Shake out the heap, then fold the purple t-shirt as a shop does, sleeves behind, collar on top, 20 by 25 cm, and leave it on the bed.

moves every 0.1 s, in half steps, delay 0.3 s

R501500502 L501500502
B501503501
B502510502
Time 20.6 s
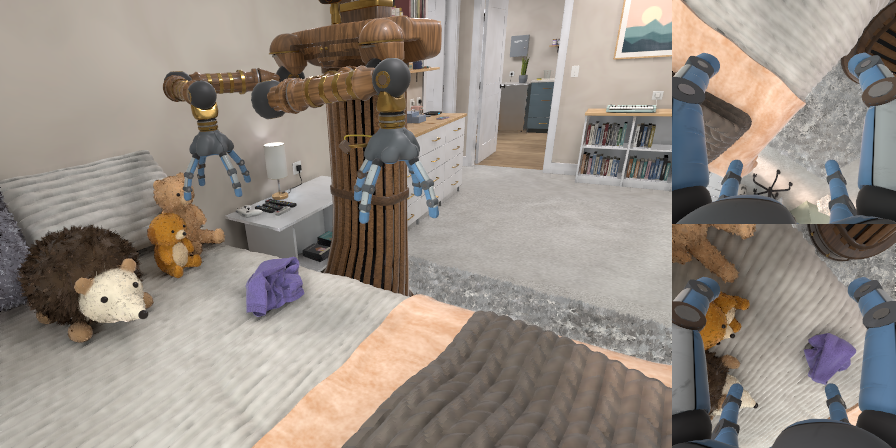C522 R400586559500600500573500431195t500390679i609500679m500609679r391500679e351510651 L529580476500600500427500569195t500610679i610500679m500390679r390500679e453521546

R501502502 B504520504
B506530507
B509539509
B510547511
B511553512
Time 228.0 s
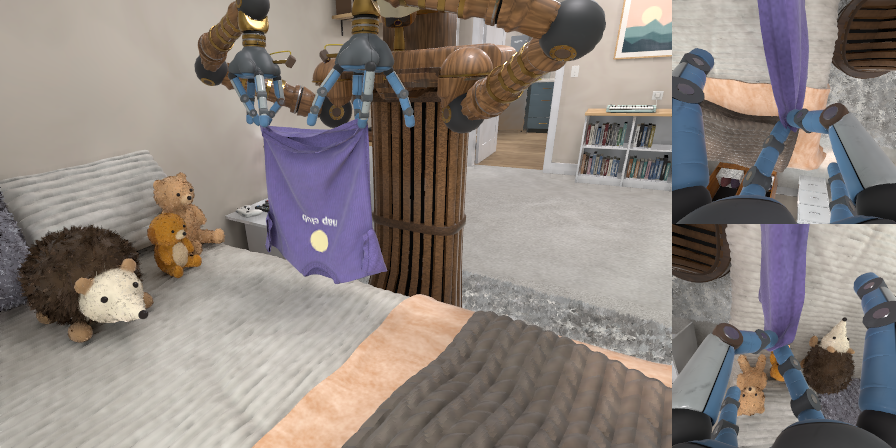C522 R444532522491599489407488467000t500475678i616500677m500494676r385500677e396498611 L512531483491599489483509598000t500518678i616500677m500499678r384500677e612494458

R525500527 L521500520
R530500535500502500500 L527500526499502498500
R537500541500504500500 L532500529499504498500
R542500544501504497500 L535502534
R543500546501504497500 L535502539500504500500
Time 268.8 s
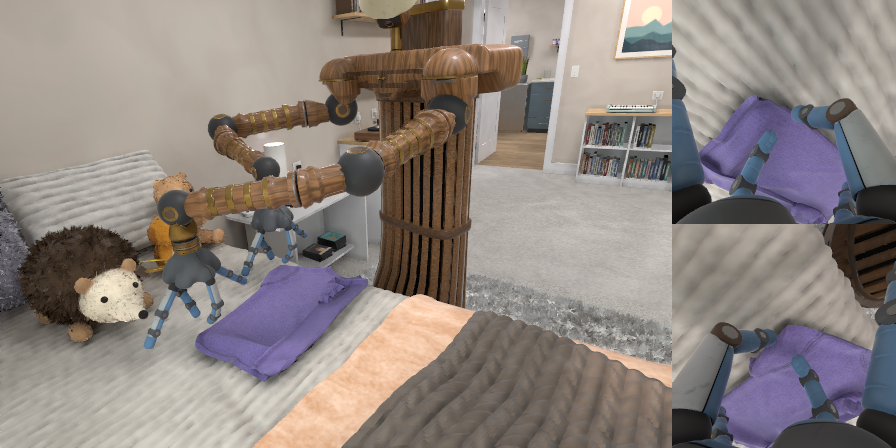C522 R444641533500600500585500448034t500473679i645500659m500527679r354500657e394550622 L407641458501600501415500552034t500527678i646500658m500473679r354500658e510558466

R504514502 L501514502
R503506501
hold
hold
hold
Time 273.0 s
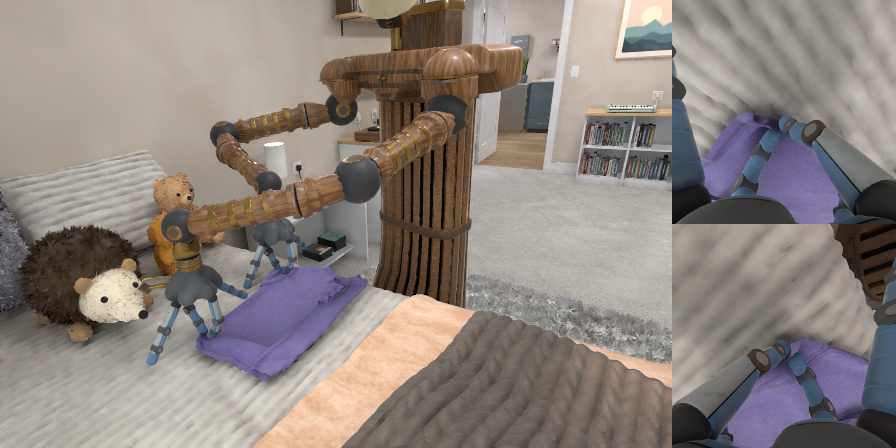C522 R444650533500600500585500447004t500497680i644500659m500521679r354500657e395556622 L406650457500600500415500552006t500503680i646500658m500477678r354500658e508562468

Ri494500504r508500506 Lt500491494i492500506r508500506
Rt500512493r508500505 L503502501i492500506r508500506
R501504502i497500502r508500505 L503504501i492500505r508500506
Rr508500505 Li492500505r508500505
Rr508500505 Li492500505r507500504
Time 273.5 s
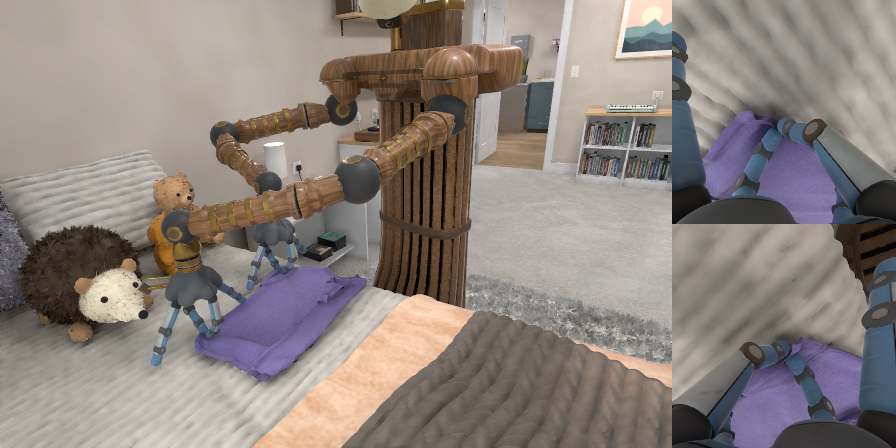C522 R444650533500600500585500447001t500496678i630500670m500517677r365500666e395556622 L406651457500600500415500552000t500502677i636500666m500482677r364500666e509563468

Ri503500498r508500505 Li492500505r503500502
Rr509500504 Li491500505r505500503
Rr508500504 Lr505500503
Lr502500501
Li496500501r501500500
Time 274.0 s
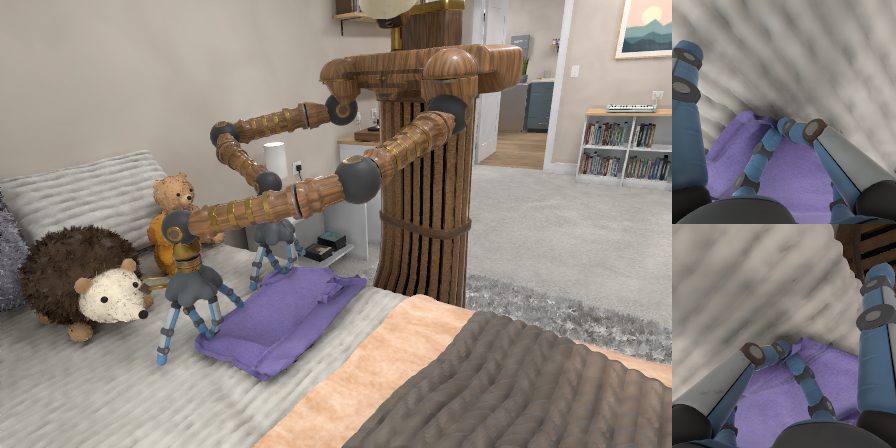C522 R444650533500600500585500447001t500497678i627500673m500517677r377500674e395556622 L406651457500600500415500552000t500502677i624500673m500483677r373500672e509563468

Li497500501r501500500
Li497500501r502500501
Lr504500502
hold
hold
Lr502500501
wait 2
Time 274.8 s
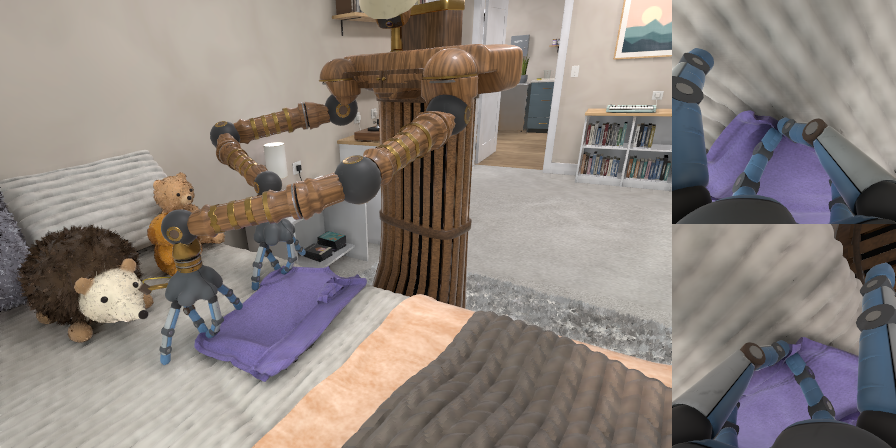C522 R444650533500600500585500447001t500497678i627500673m500517677r384500677e395556622 L406651457500600500415500552000t500502677i616500677m500483677r381500676e509563468

Lr501500500
hold
Lr501500500
Lr502500501
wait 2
R502496499 L503500501
R503488498 L504496499
R508478497 L506490498
R514472496 L509484499
R516468492501500502500 L511480498
R519466489 L514478496501502502500
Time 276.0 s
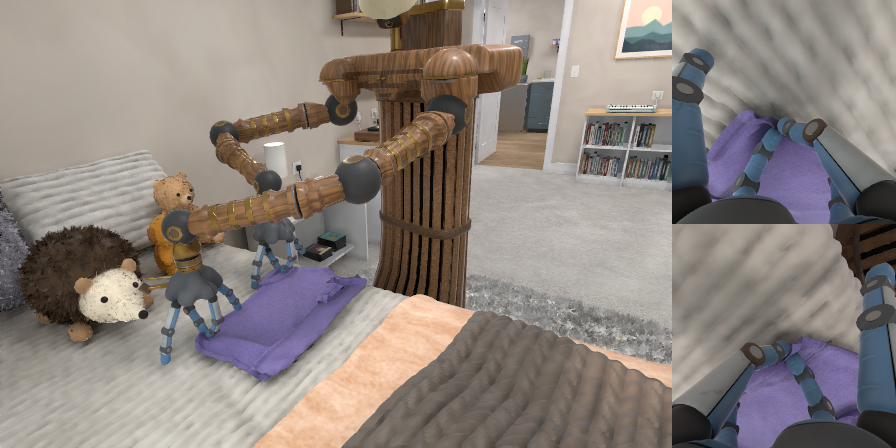C522 R444649533500600500585500447001t500497678i627500673m500517677r384500677e395555622 L406650457500600500415500552000t500502677i616500677m500483677r384500677e509563468

R523466487502500503500 L516478492502500503500
R528466484503500505500e509470456 L519480489503500505500
R531472482505500504500 L521482488503500505500
R533478481503500505500 L523486487503500505500
R534484480503500505500 L523492487503500505500
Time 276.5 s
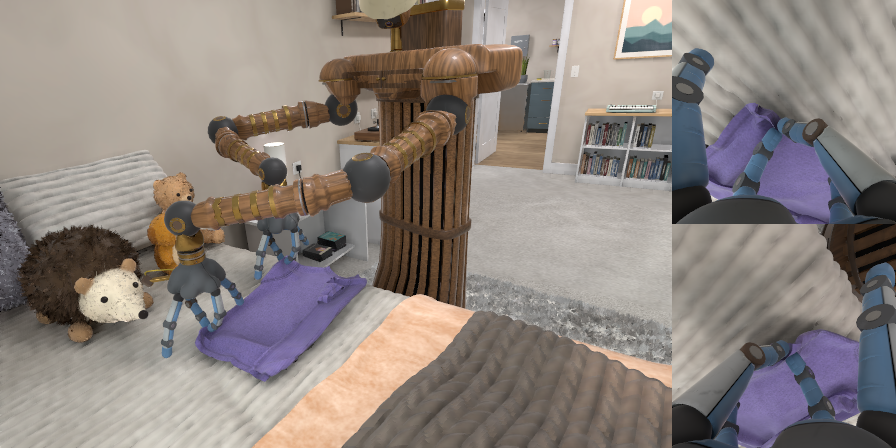C522 R449639530498600501585502447001t500497678i627500673m500517677r384500677e395551617 L409644456498600501415498552000t500502677i616500677m500483677r384500677e513561464

R536488478503500505500 L522494490503500505500e525496483
R533494481503500505500 L521496491503500505500
R531496484503500505500 L519498489503500505500
R526498488 L516500492
R518500491501500502500 L513500494503500501500
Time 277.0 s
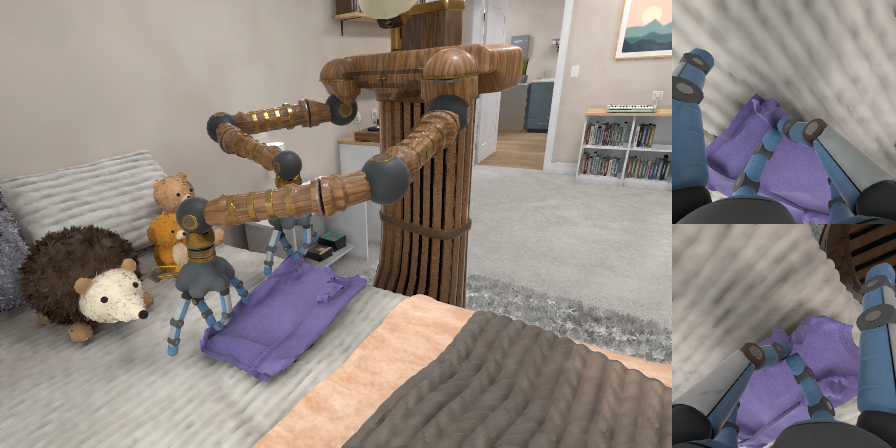C522 R458633524493600504585508447001t500496678i627500673m500517677r384500677e399546603 L415641452493600504415492552000t500502677i616500677m500483677r384500677e523560457

R508502497
R503502501 L503500501
hold
L501500502
L501500502498500501500
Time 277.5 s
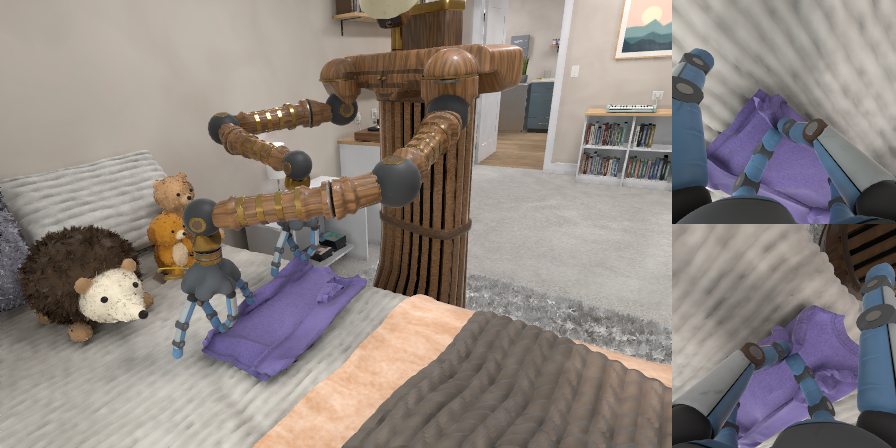C522 R463633521491599506584511447001t500496678i627500673m500517677r384500677e403546595 L418641450491599506415489552000t500502677i616500677m500483677r384500677e528561454

hold
hold
hold
hold
hold
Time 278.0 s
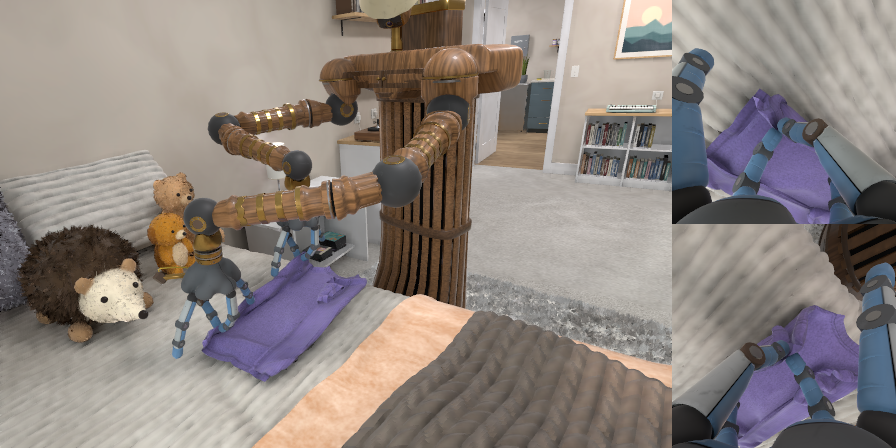C522 R463633521491599506584511447001t500496678i627500673m500517677r384500677e403546595 L418641450491599505415490552000t500502677i616500677m500483677r384500677e528561454

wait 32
R512504497499498503500 L508504497501500502500
R522510490501498504500e515492468 L513506494502500503500
R531516484503500505500 L518508491503500505500
R534518482503500505500 L521510491503500505500
R534522482502500506500 L519512489503500505500
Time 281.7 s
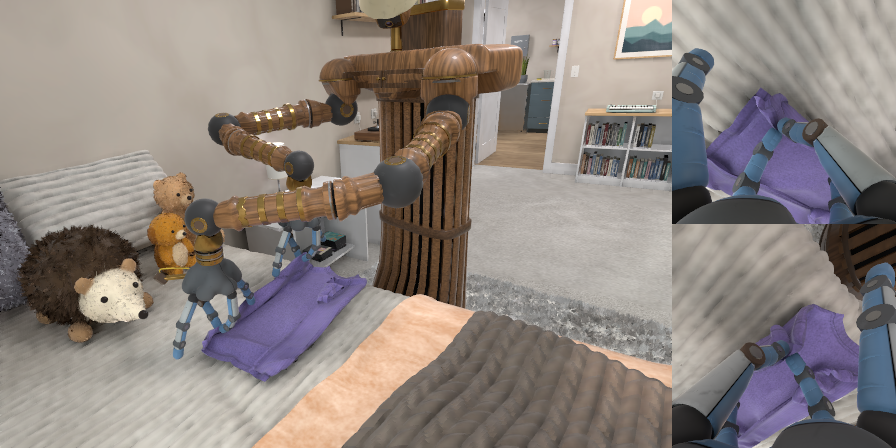C522 R464634521490599506585511448001t500496678i627500673m500517677r384500677e403546594 L419642450490599506415489552000t500502677i616500677m500483677r384500677e529561454

R531528484502500506500 L517512493504500507500
R526532488503500505500 L516514492503500505500e523510494
R524534489503500505500 L513516494503500505500e514504496
R521532491501500504500m500485492 L511514498503500505500e512506497
R514526496499500503500 L508510497e507510500
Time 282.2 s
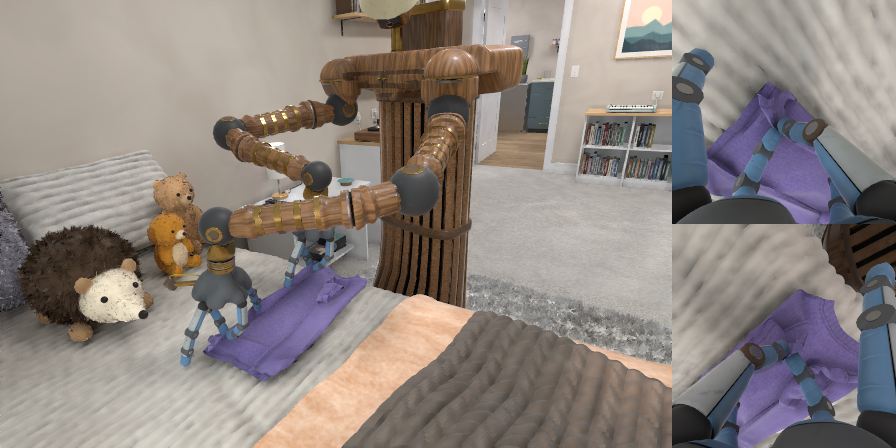C522 R473640516485598509584518448001t500496678i627500673m500517677r384500677e411548582 L423644447485598509416482552000t500502677i616500677m500483677r384500677e537565451

R506514498 L504506499
R501504502500498500500
hold
hold
R501502502
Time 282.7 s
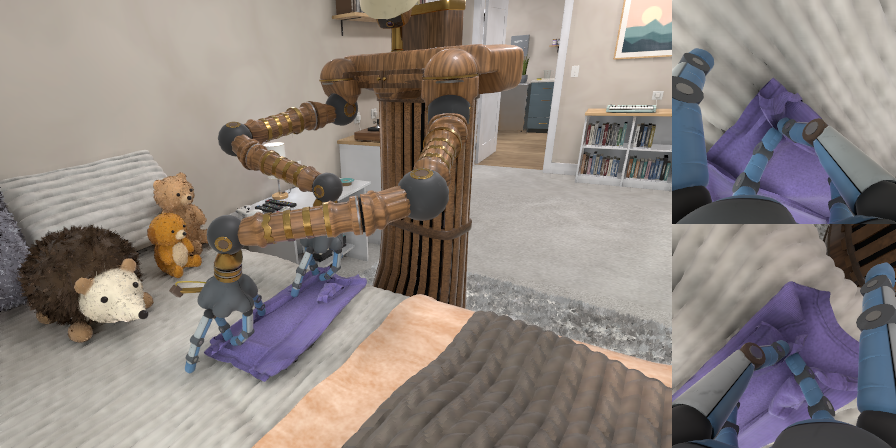C522 R476646513482598511583521449001t500496679i627500673m500517677r384500677e416552575 L425647445482598511417479551000t500502677i616500677m500483677r384500677e541567450

hold
L503498501
R503500501 L506498498
L509498496
R506502501 L511498495
R506502501 L513498494
R504500499 L514498493
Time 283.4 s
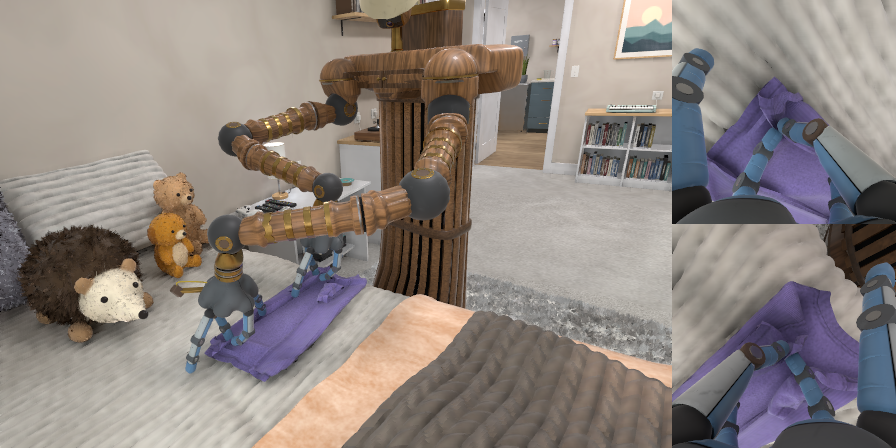C522 R477646513482598511584521449001t500496679i627500673m500517677r384500677e416552575 L426647445482598511417479551000t500502677i616500677m500483677r384500677e542567449

R504500499 L514500493
R504502499 L516502494
R504502499 L514502496
L509502496
R503500501 L506502498
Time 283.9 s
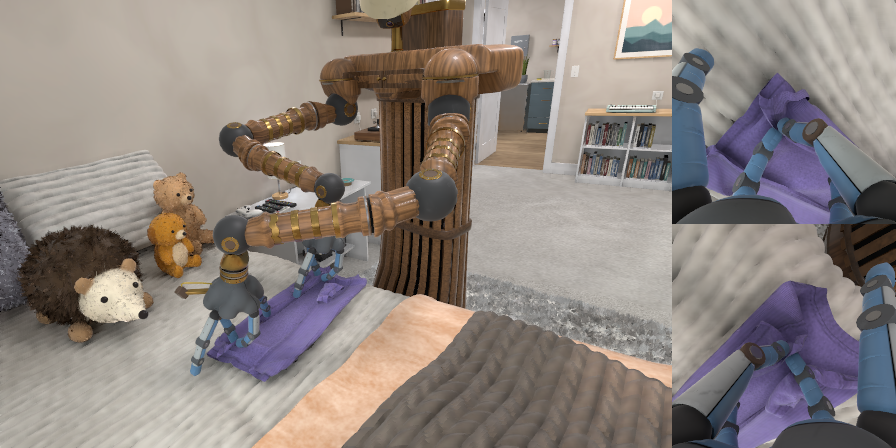C522 R478646513482598511584521449001t500496679i627500673m500517677r384500677e417552574 L430647442482598511417479551000t500502677i616500677m500483677r384500677e545568448

hold
L501500502
hold
hold
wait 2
R501502504 L499500503
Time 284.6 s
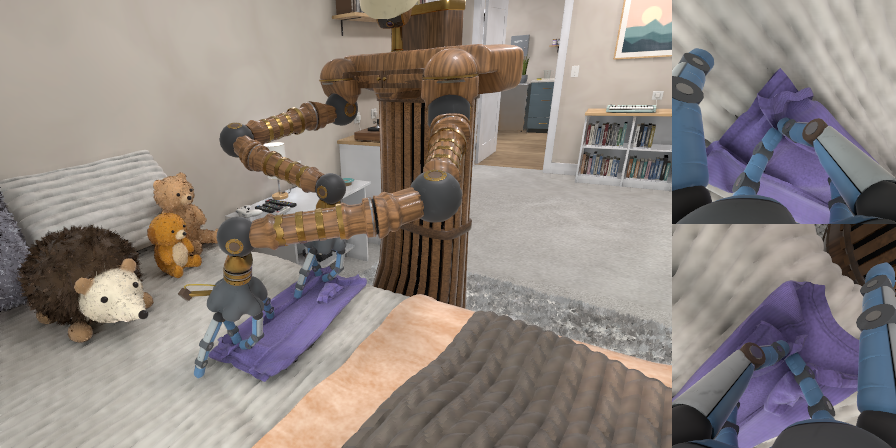C522 R478646512482598511584521449001t500496679i627500673m500517677r384500677e417553573 L432647441482598511417479551000t500502677i616500677m500483677r384500677e547568447

R499502506
hold
hold
R501500502
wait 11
Ri503500498
R501500502t500508494i505500497m500488493r497500498 L501498502t500494496i504500498m500511494r497500498
R503500501t500495498i510500493m500497497r484500492 L503498501t500507500i515500492m500502498r485500491
R503498501t500486499i515500488m500507501r476500485 L504498499t500519502i522500487m500493501r478500487
R504498499t500480502m500511503r479500486 L504498499t500523502i523500486m500490502r481500488
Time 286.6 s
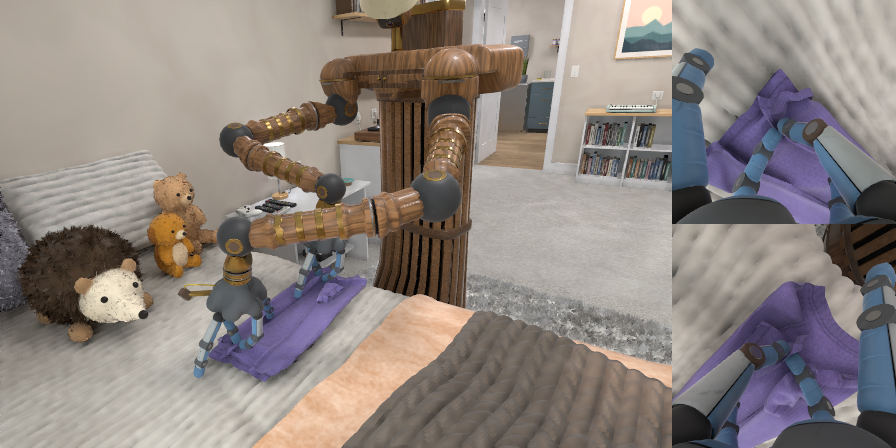C522 R478646512482598511584521449001t500496679i627500672m500517677r384500677e417553573 L431647441482598511417479551000t500502677i616500677m500483677r384500677e547568448

R504498499t500480502i509500493m500512504r483500487 L503498501t500520501i518500487m500489503r485500489
Rt500488501i508500493m500506502 L504498502t500510500m500494502r489500491
R501500502t500496500 L502498503t500503500r492500494
Ri505500496
Ri505500496 L499500503i501500499r498500499
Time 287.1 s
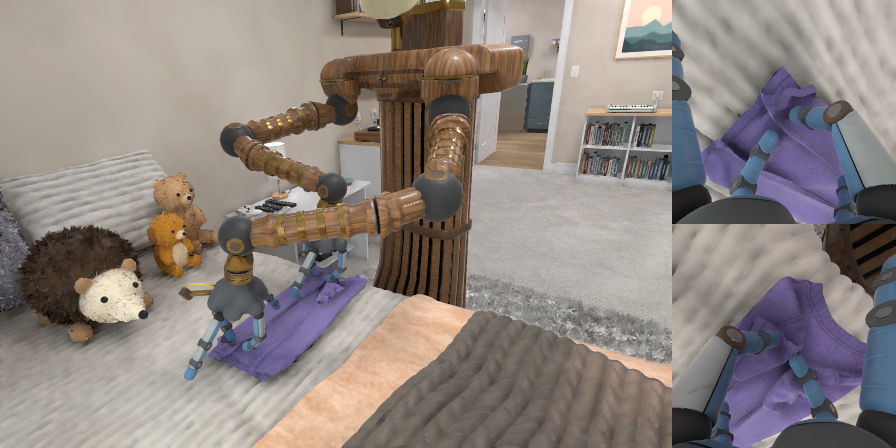C522 R479646512482598511584521449032t500475679i639500664m500526679r357500660e418552573 L432646440482598511417479551031t500526679i643500661m500474678r361500663e548568447

Ri505500496
hold
hold
R501492502 L501492502
R501482502 L501482502e499484498
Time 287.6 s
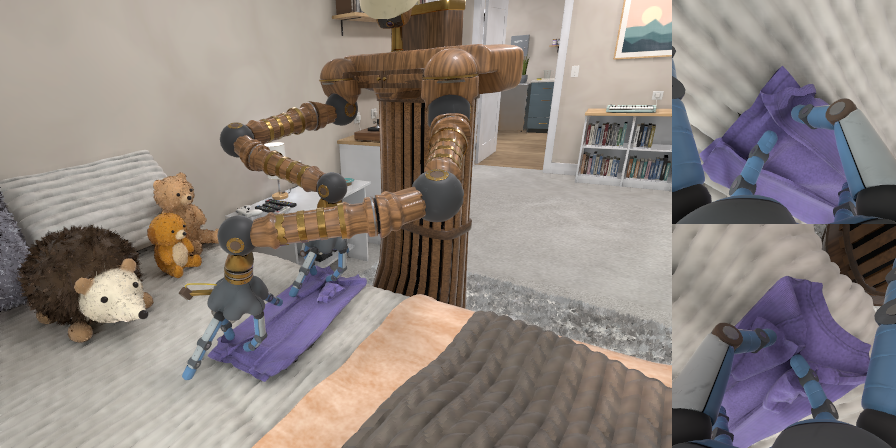C522 R479645512482598511584521449034t500473679i645500659m500527679r354500657e418552573 L432646440482598511417479551034t500527679i646500658m500473679r354500658e548568447

R501472502 L502470503e498478497
R501466502500502500500 L502464503e498478497
R502464503498504497500 L504462502498502497500e489474498
R501464504496506493500 L504460502496506493500e483468499
R497466507493508493500e479484526 L503460505493508493500
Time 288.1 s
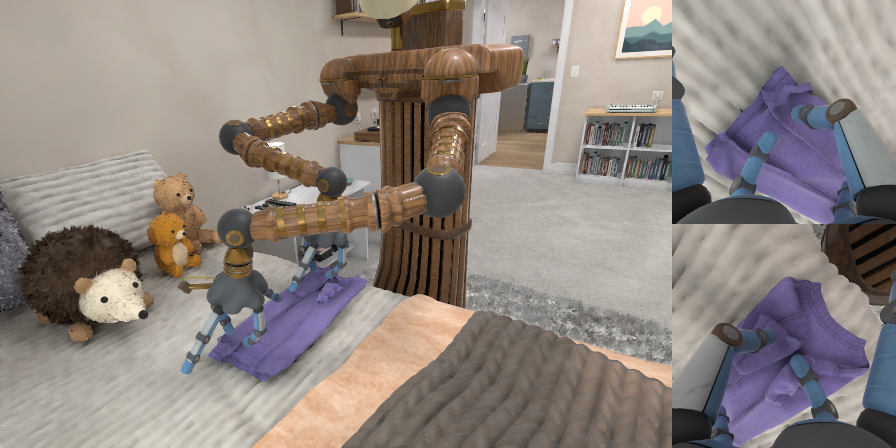C522 R479641511482598511584521449034t500473679i646500658m500527679r354500657e418550573 L433641440482598511417479551034t500527679i646500657m500473679r355500659e549565446

R498472508492508488500e478486529 L508464509492508488500
R498476511492510488500e474498537 L511466512491510487500
R496480512492510488500e473502539 L512470514491510487500
R496486512492508488500 L513476513492508488500
R497492514493508490500 L513482513493506490500
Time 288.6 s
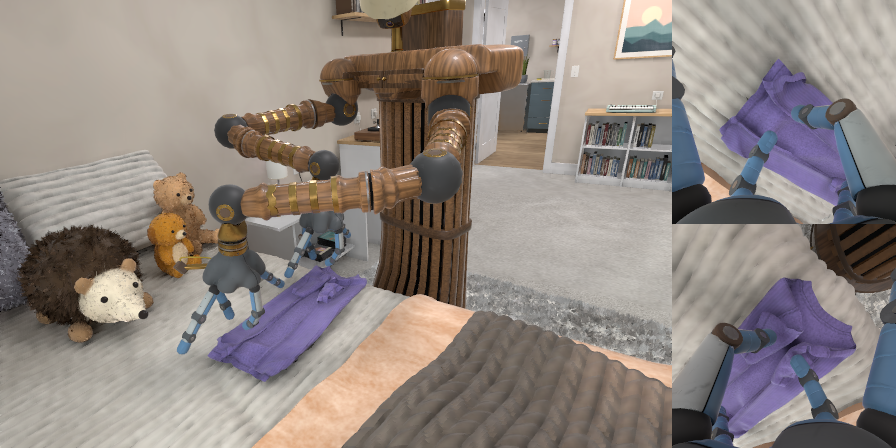C522 R480631512490599506581512443034t500473679i646500658m500527679r354500657e413546578 L434631441490599506419488557034t500527679i646500657m500473679r355500659e546557445

R498496511496506493500 L511488512496506493500
R497500509497504495500 L509492511497504495500
R499500506 L506496506498502497500
hold
hold
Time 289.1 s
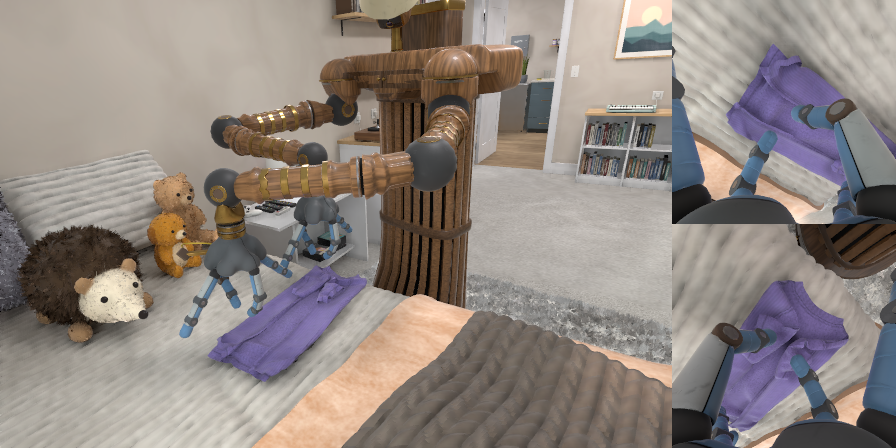C522 R479628515499600501577501437034t500473679i646500658m500527679r354500657e407547587 L438625444498600500423499564034t500527679i646500657m500473679r355500659e544550446

hold
R498502504
R496502508500502500500 B500500502
R492502510 B500500506
R489500512500504500500 B500500509
R487500516500506500500 B500500511
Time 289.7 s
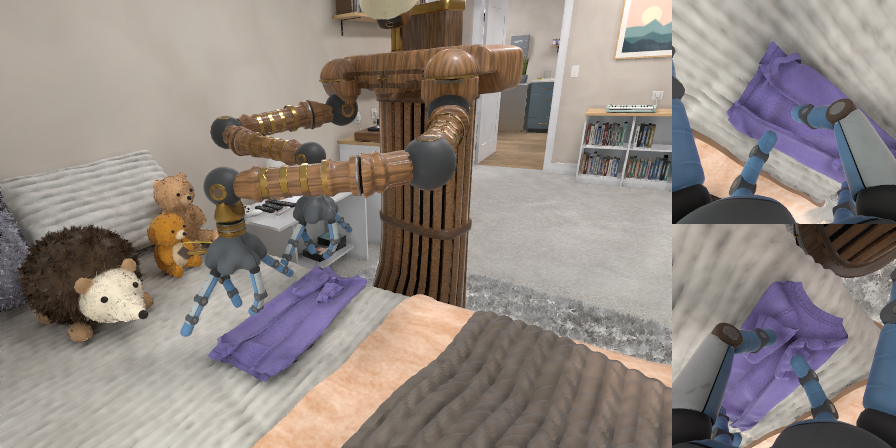C522 R479628515500600500577500436034t500473679i646500658m500527679r354500657e406548589 L438625444500600500423500564034t500527679i646500657m500473679r355500659e543550446

R483500518498506501500 B500500514
R480502521498506501500 B500500517
R477502523500506500500 B500500518
R473502525502508499500 B500500519
R474502527500508500500e482490534 L499500503 B500500521
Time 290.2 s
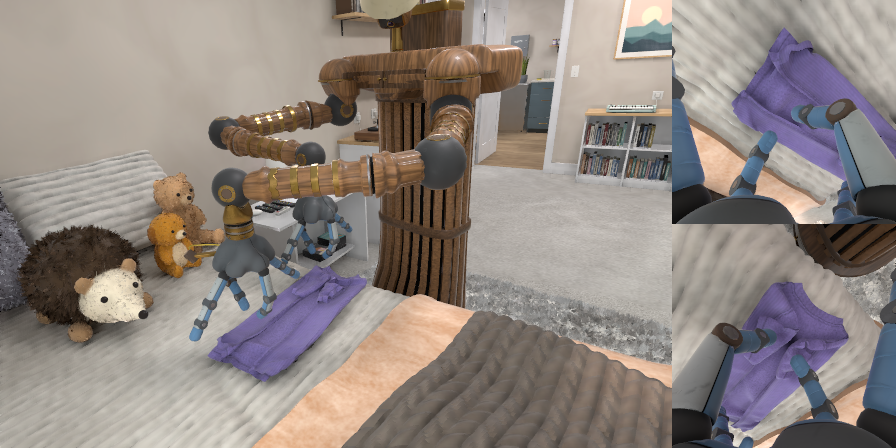C522 R479628515500600500576500435034t500473679i646500658m500527679r354500657e405548588 L445625440500600500421500561034t500527679i646500657m500473679r355500659e549550445

R473500528500508500500 B500500522
R473500528500508500500 B500500522
R472502526500510500500 B500500522
R472502526500510500500 B500500522
R474502527500508500500 B500500521
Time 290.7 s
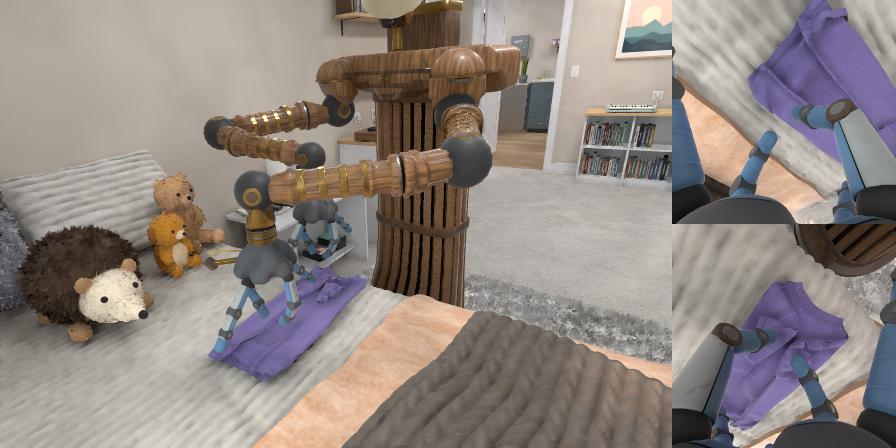C522 R479628515500600500577500436034t500473679i646500658m500527679r354500657e402548585 L458625431500600500416500555034t500527679i646500657m500473679r355500659e562550445

R476502525501508502500 B500500519
R477500523501506502500 B500500518
R479500519500506500500 B500500516
R482502517500506500500 B500500514
R486502514500504500500e491492518 B500500511
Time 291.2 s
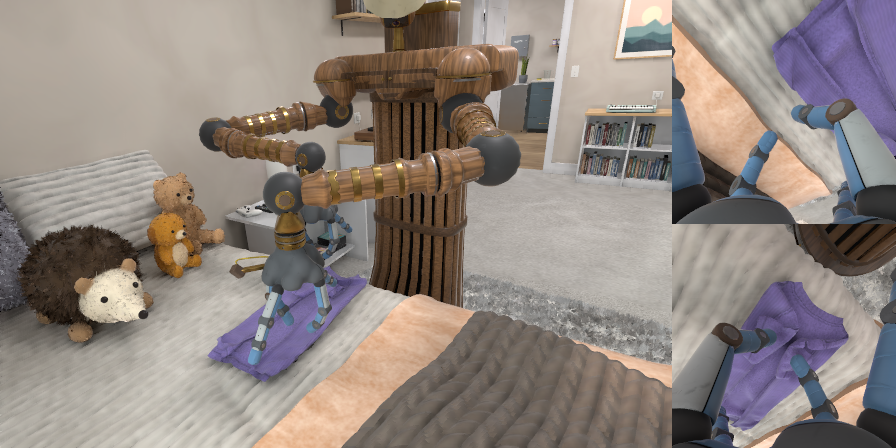C522 R479628515500600499576500435034t500473679i646500658m500527679r354500657e399548581 L473625424500600500412500548034t500527679i646500657m500473679r355500659e576550446

R489500512 B500500508
R494500509500502500500 B500500506
hold
hold
hold
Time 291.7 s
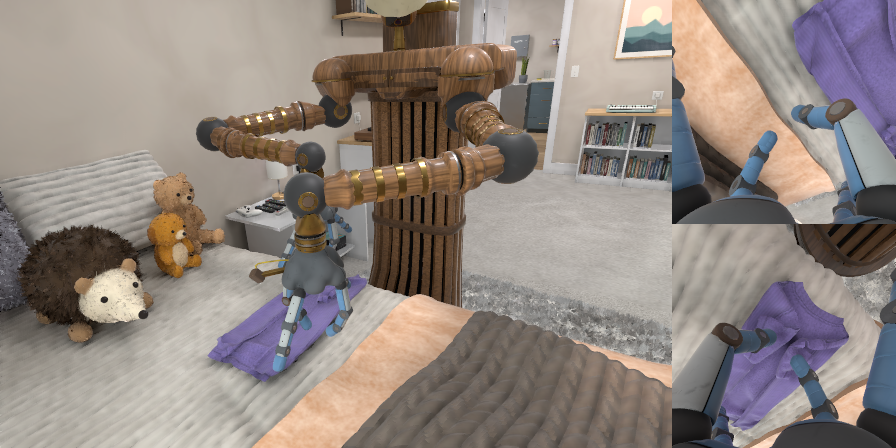C522 R478628515500600499577500436034t500473679i646500658m500527679r354500657e397547580 L482625420500600500410500543034t500527679i646500657m500473679r355500659e584549447

R499502503 L503500505500506500500
L506498508500512500500
R499500506 L508496509500518500500
R497500507500498500500 L509496511500522500500
R496502505 L512496514500528500500
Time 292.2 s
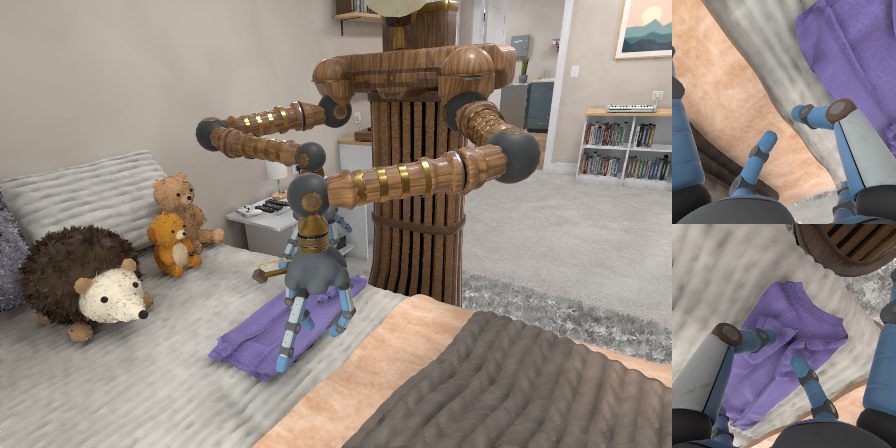C522 R479628515500600500577500436034t500473679i646500658m500527679r354500657e397547579 L483625420500600500410500544034t500527679i646500657m500473679r355500659e585549447

R496502505500498500500 L514496517500532500500
R497502507500498500500 L517496518500532500500e513490498
R496502508500498500500 L518496517500532500500
R496502508500498500500 L518496519500532500500
R497502507500498500500 L516498521502532499500
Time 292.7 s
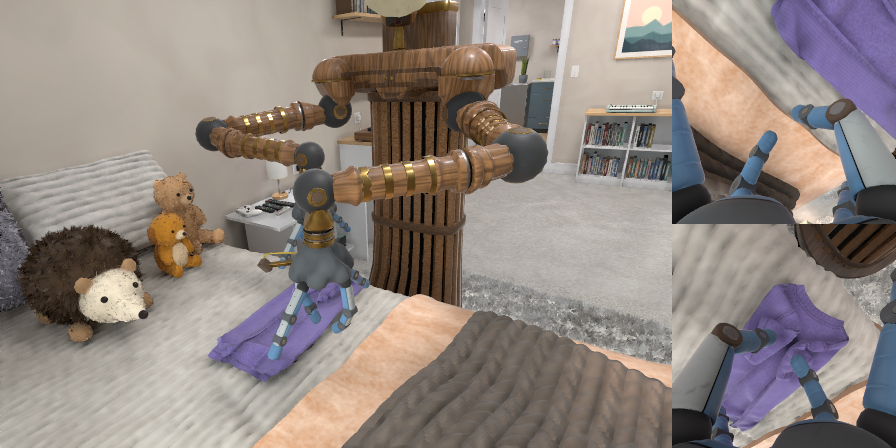C522 R478628516500600500578500437034t500473679i646500658m500527679r354500657e397547580 L486624423499600500424500565034t500527679i646500657m500473679r355500659e589549447

R497502507500498500500 L519498521502532499500
R497502507500498500500 L519498521500532500500e509492499
R497502507500498500500 L520498523500532500500
R496502508500498500500 L520498523500532500500
R496502508500498500500 L520500523502532499500
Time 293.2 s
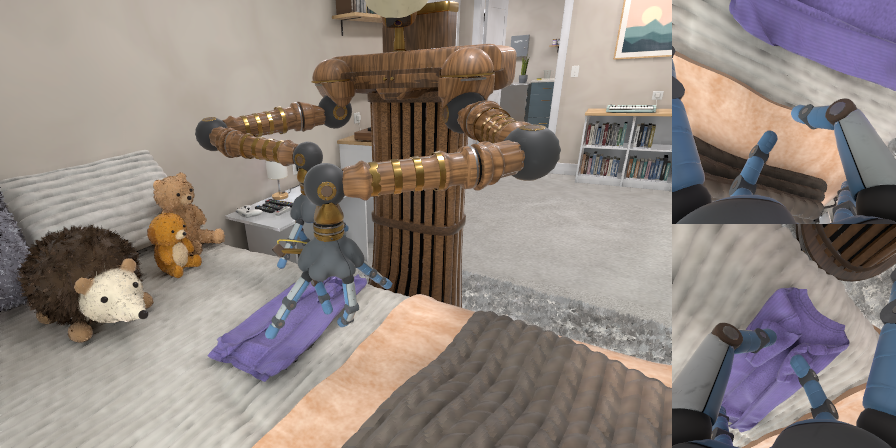C522 R477628518500600500579500438034t500473679i646500658m500527679r354500657e396548582 L491623428499600500448500585034t500527679i646500657m500473679r355500659e594548447

R496502508500498500500 L520500523501532497500
R496504508 L521500524499532498500e514492500
R497504507500498500500 L522500526500532500500e514490500
R497502507 L524500525502532499500
R497502507 L524500525502532499500
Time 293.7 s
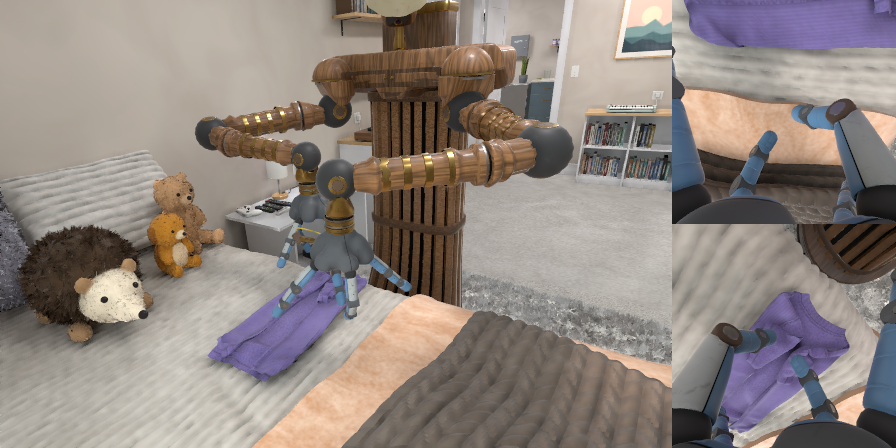C522 R475628519500600500580500440034t500473679i646500658m500527679r354500657e395548584 L496622433500600500477500597034t500527679i646500657m500473679r355500659e600548447

R496502508500502500500 L523500528500532500500
R496502508500504500500 L523500528500530500500
R496504508500506500500 L524502532502530499500
R497504509500506500500 L523504535502532499500e516494502
R497504509500506500500 L526504536500532500500e518492502
